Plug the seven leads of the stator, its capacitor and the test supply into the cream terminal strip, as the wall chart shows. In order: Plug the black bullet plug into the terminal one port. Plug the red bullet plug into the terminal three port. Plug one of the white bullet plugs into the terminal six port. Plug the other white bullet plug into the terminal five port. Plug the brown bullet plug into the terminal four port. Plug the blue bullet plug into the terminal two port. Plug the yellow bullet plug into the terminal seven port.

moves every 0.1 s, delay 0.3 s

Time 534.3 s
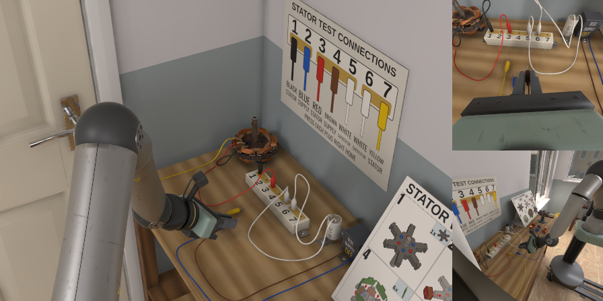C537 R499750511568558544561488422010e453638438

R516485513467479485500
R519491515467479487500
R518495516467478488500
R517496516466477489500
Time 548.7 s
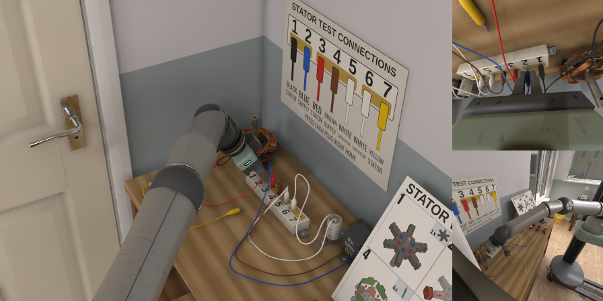C537 R519750551555582518468500595010e475680453

R500509500
R500511500
R500512500
hold
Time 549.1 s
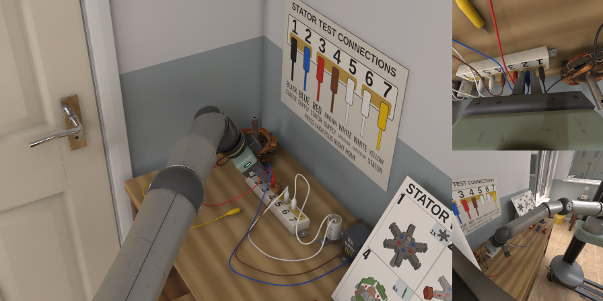C537 R519752551555581519468500595010e475681453

R500506500
R500503500
R500500500
hold
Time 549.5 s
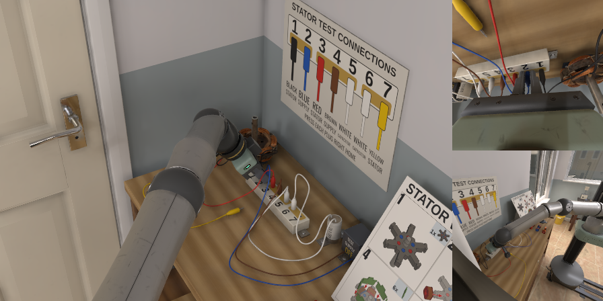C537 R519753551555581519468500595010e475682454

R500501500
hold
R500502500
hold
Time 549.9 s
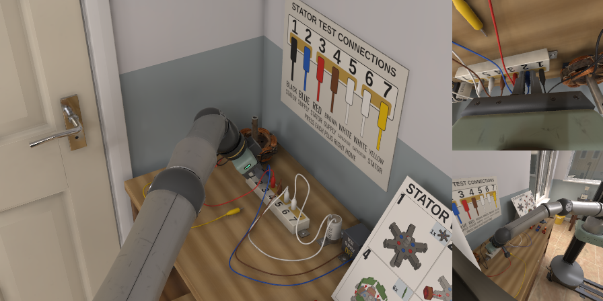C537 R519753551555582518468500595010e475682454

hold
R500500500
hold
hold
hold
R500500500500500500511
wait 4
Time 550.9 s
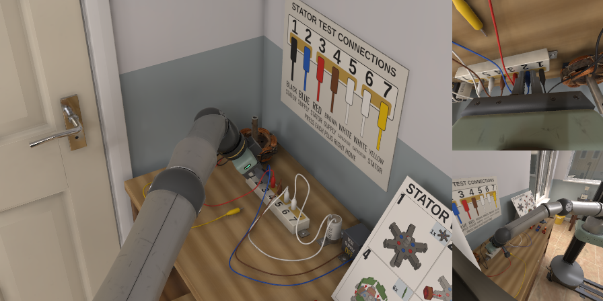C537 R519753551555582518468500595022e475682454

hold
R498496499
R495489498
R492478497499498500500
R489470496498494498500
R489467496498488492500
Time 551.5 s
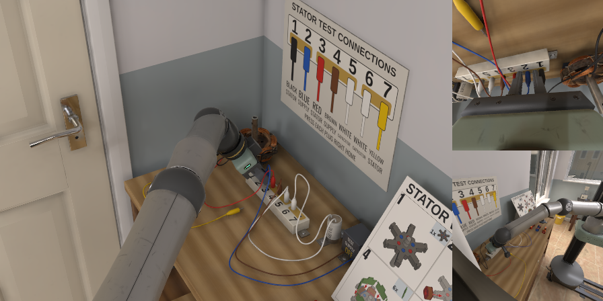C537 R519752551555582518468500595021e475681453

R490470495498483485500
R491477493498475479500
R492484492498467477500
R493491491497463479500
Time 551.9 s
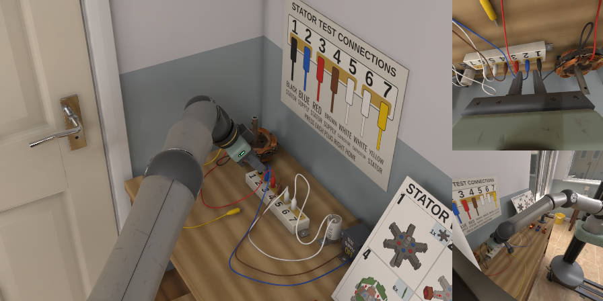C537 R515740549557579522459504591021e474667450

R491497491496463483500
R491500490494463486500
R491501489493464488500e517480479
R491502489491465490500e529485478
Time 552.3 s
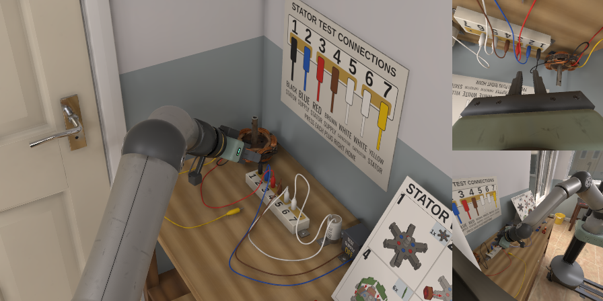C537 R511733546563560549427525563021e469647442

R491501490489466490500e530489478
R490499491487467489500
R491499491485468487500
R491498492482470483500
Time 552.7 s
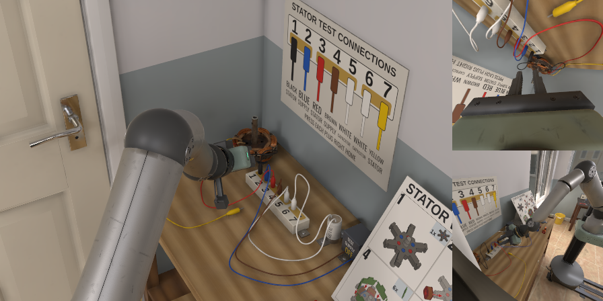C537 R508733542543556570412543520021e474638433

R491500492480472480500
R489500492478474477500
R492500490477476473500
R490500491478478469500
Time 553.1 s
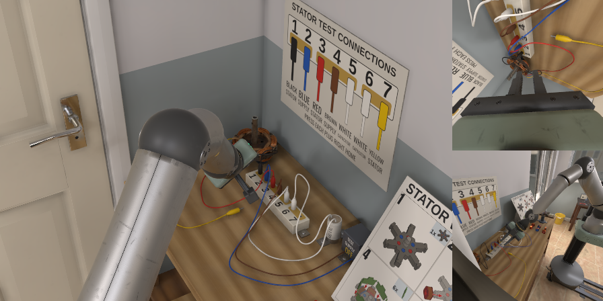C537 R503733537517569570429558460021e477634428

R491500492479480466500
R491505491478482463500
R491511491479482460500
R490517492481481459500
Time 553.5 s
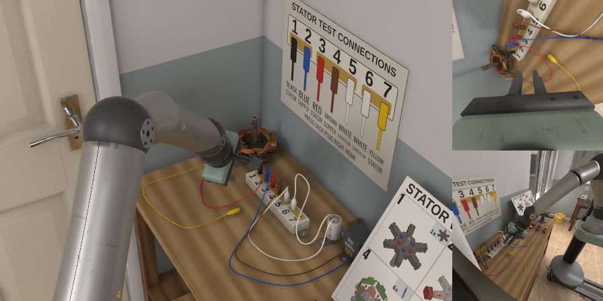C537 R499733532525582551476556421021e455633434

R489521492484482461500
R490522494488485470500
R492520496491489481500
R497517496494495490500
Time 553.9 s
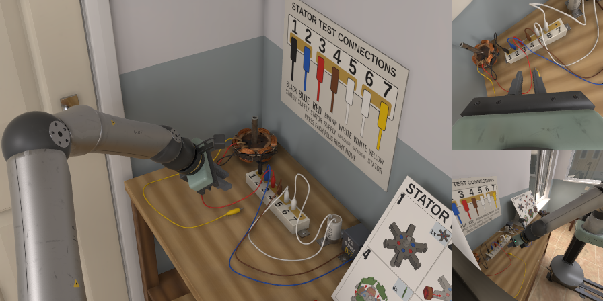C537 R496738528558572537527526407021e422646441

R497515498
R499510500
R500507500
hold
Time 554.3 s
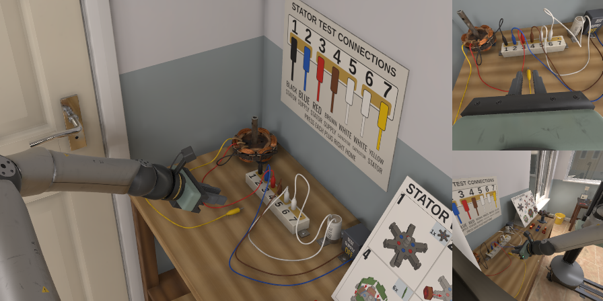C537 R492746525573557538547500411021e402665442

hold
hold
R504503502
R509507504
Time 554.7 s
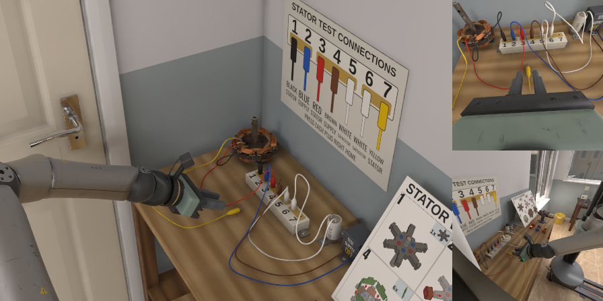C537 R492749525573556538546500411021e401668443

R515512507500502500500
R517516510
R515519509500502500500
R510518505
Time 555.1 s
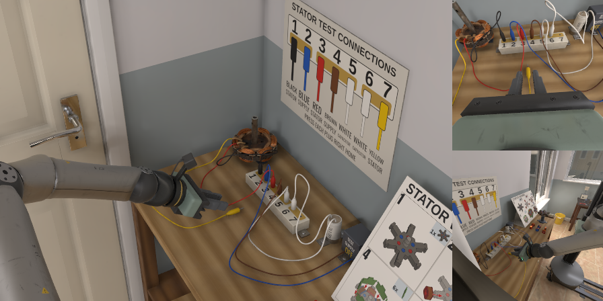C537 R494751526573556538546500411021e402669444

R505513503
R502507501
R500503500
R499502500
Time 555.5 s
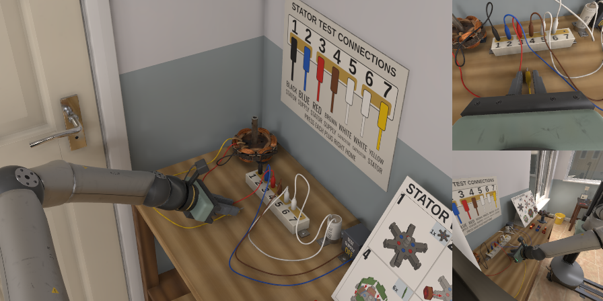C537 R500758529574556536544500410021e408677449

hold
R499502500500500501479
hold
hold
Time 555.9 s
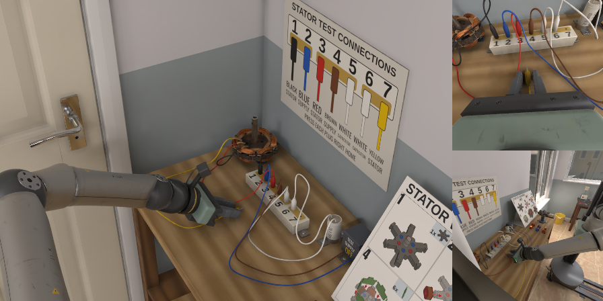C537 R501760530575556536544500410021e408678450

hold
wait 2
R499498501
R499493500
R500483500503501501500
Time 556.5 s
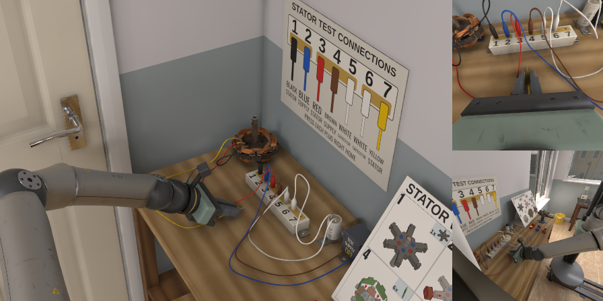C537 R501760530574556536543500410010e408678450

R500475500506502503500
R501469500514504508500
R503467499522506514500
R508468496527508521500
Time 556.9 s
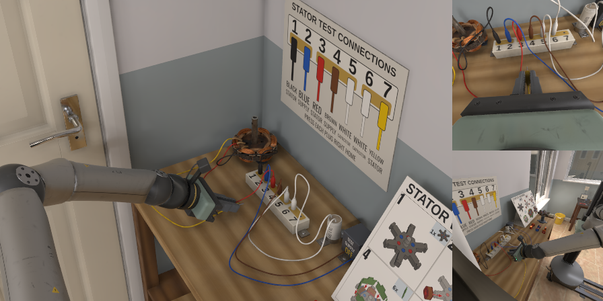C537 R501755530574556537543504410010e408675449

R514471493530510526500
R522478489529511529500
R526485487525511530500
R526491488520510530500
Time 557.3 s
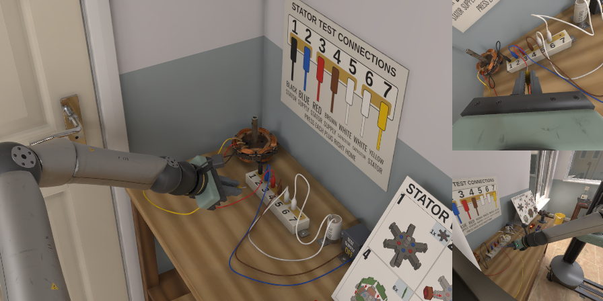C537 R503741529564558550527544414010e411661445

R523495489516509528500
R520496491513508526500
R519497491510508524500
R519497492507508523500
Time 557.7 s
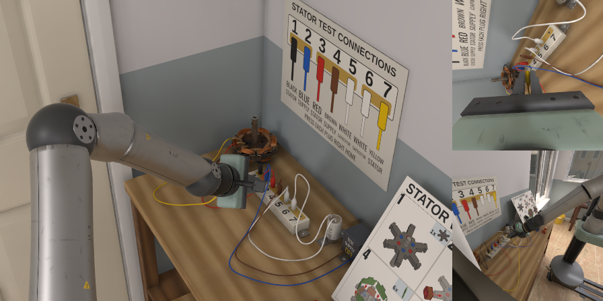C537 R514735523547562563486575436010e436639439

R518497492506507523500
R519497492505508523500
R519498492503509523500
R519499492502509523500
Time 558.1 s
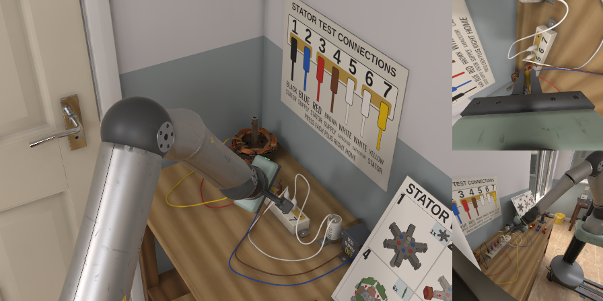C537 R522734519532567567451573451010e467630428

R524500491500511526500
R529501490498515531500e564531462
R528506490496518532500e548533475
R520515493493518530500e532532492
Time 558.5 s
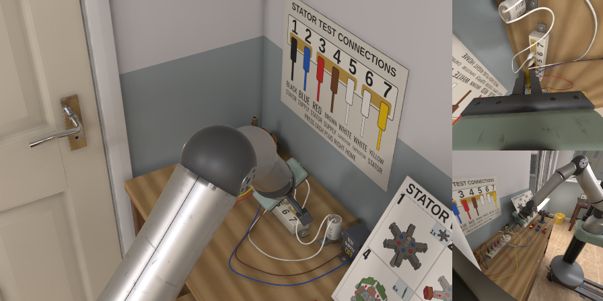C537 R529733516520571567426556462010e495631412

R513523497493514523500e519528504
R507526500495509514500e510522510
R502524500497505506500e506516509
R500520500498502502500
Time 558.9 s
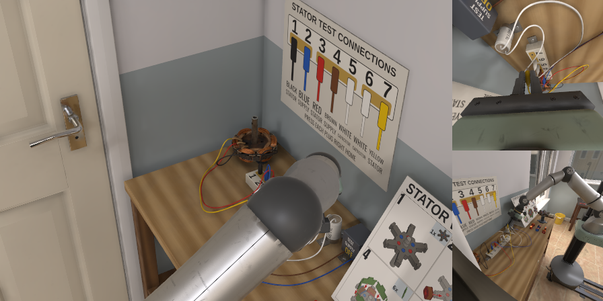C537 R541737512500581559401510486010e516644402

R498513502
R496507505
R494503508
R493501509
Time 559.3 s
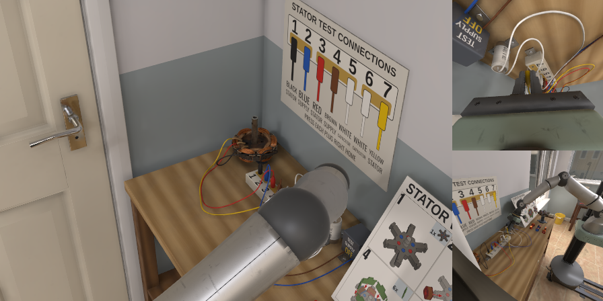C537 R542746512496583556400500492010e519652405

R494500508
R495500507
R496500505
R498500503
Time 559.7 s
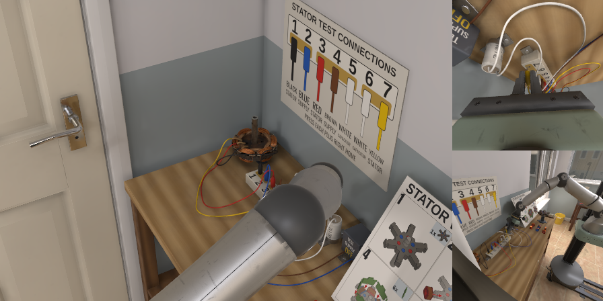C537 R539748516496583556400500492010e518653408

R499500502
hold
R500500500
hold
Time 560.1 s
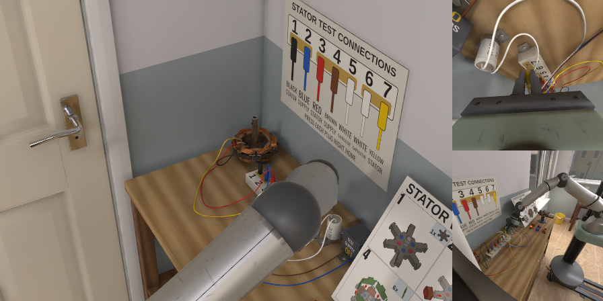C537 R538748517496583556400500492010e517653410

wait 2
R500501500
R501504500
R501505500
R501505500
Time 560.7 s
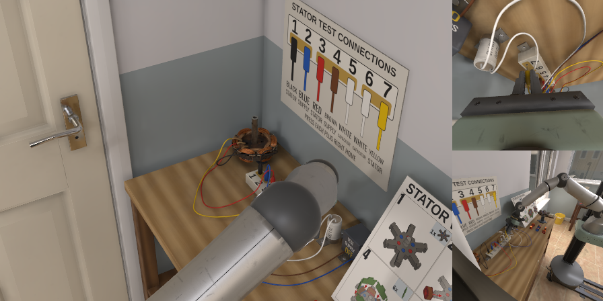C537 R538748518496583556400500492010e517654410

R500505500
R500506500
R500507500
R500508500
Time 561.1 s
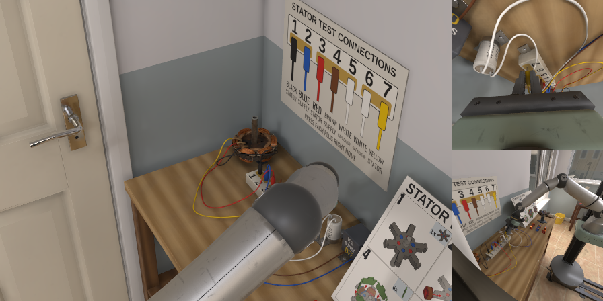C537 R538750518496583556400500492010e517655411

R500508500
R500509500
R500511500
R500512500
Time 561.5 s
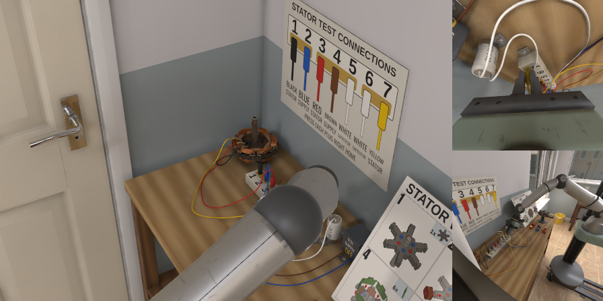C537 R538751518496583556400500492010e518656411

hold
R500505500
R500503500
R500500500
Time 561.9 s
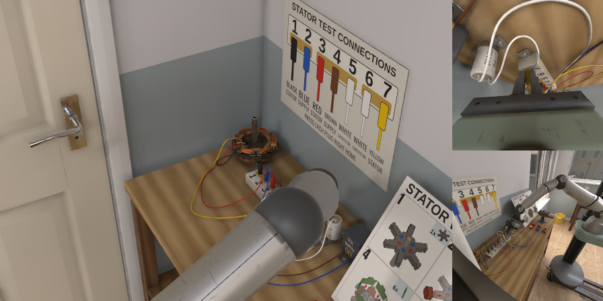C537 R538753518496582557400500492010e518657411

hold
R500501500
R500502500
hold
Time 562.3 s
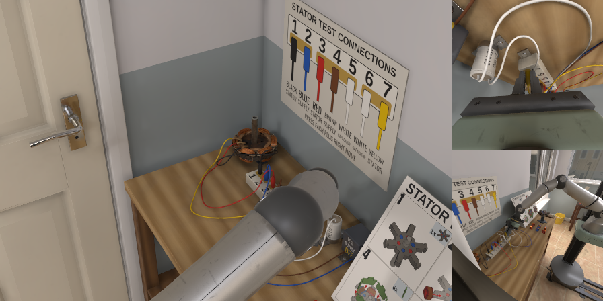C537 R538753518496583556400500492010e518656411

hold
R500500500
hold
hold
hold
R500500500500500500511
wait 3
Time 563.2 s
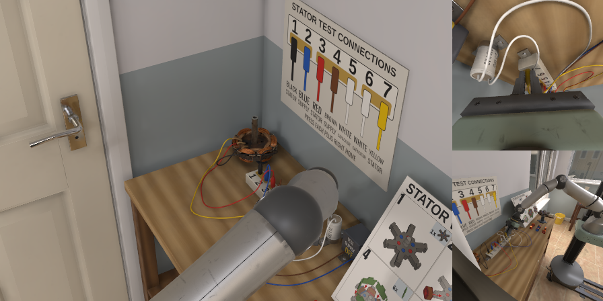C537 R538753518496583556400500492010e518656411

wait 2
R500496498
R501490495
R501479491
R500471488501501500500
R494470486502503500500
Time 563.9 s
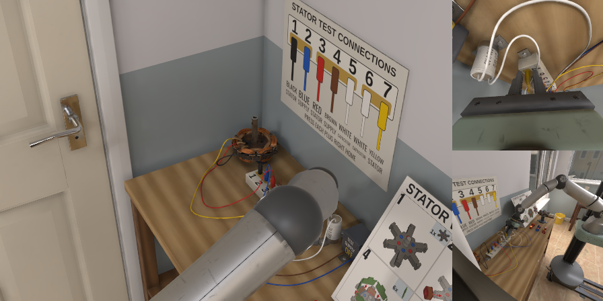C537 R538752517496583556400500492021e518656411

R487474485504505500500
R478480484506508499500
R472484483508510499500
R467486482510512499500
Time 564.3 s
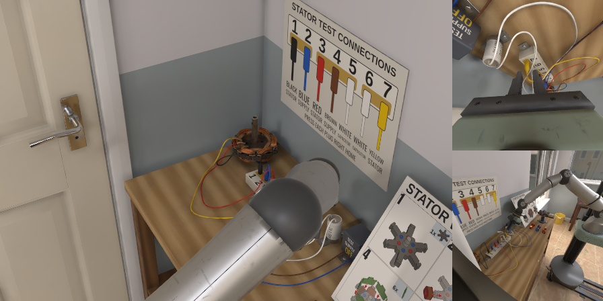C537 R538743513497582557400500494021e516647405

R467487482510512499500
R468487484509511500500
R472488485509510500500
R481492488506508499500
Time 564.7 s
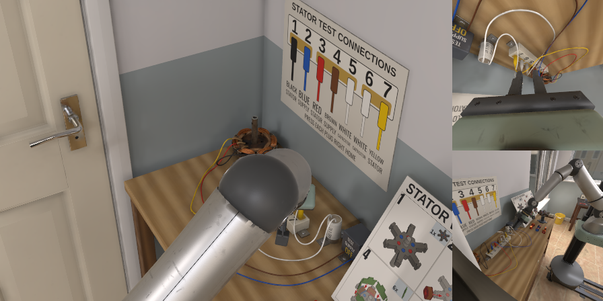C537 R525733505508574566400502510021e505631399

R488495493503505500500
R494498498502502500500
hold
hold
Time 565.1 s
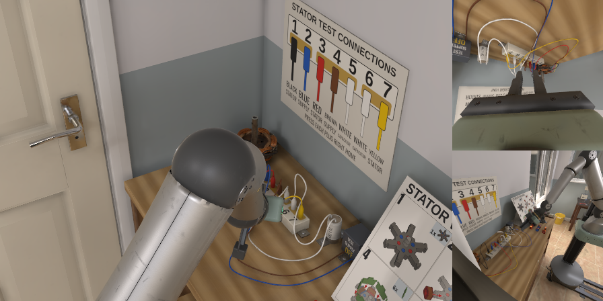C537 R514728499518566573403500524021e492621397

hold
hold
R500500500
hold
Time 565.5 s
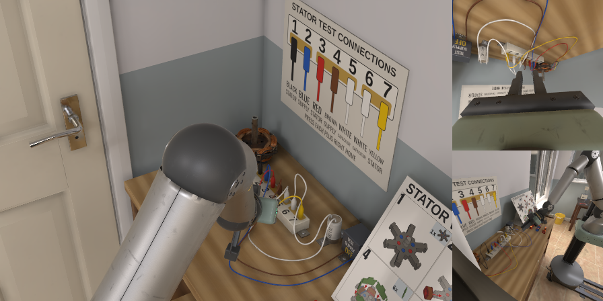C537 R512727498521564574404500527021e491620397

hold
hold
hold
hold
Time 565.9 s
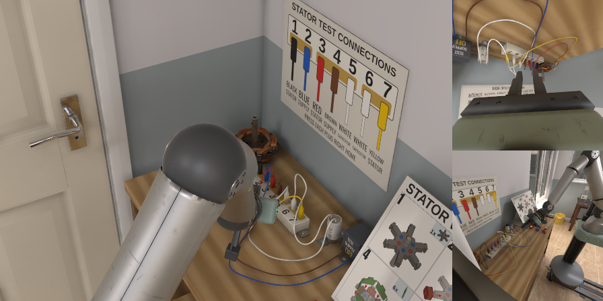C537 R512727498521564574404500527021e491620397

hold
hold
hold
hold
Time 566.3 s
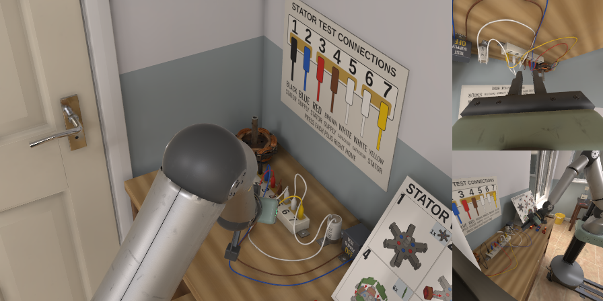C537 R512727498520564574404500527021e491620397

done
